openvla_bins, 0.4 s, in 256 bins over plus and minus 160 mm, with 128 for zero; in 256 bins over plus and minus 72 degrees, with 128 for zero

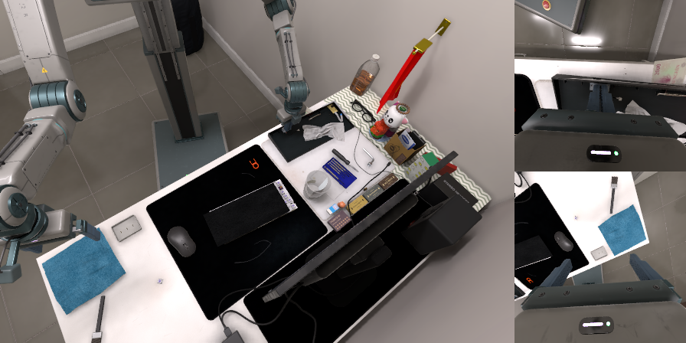R -421 154 610, -6 46 89, -97 18 -16, 110. L 128 -185 1162, -5 46 89, 84 -45 29, 3. Camera 1720, 6 -46 -89

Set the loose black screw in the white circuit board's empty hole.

128 128 128 128 128 128 255 128 129 130 128 128 128 12
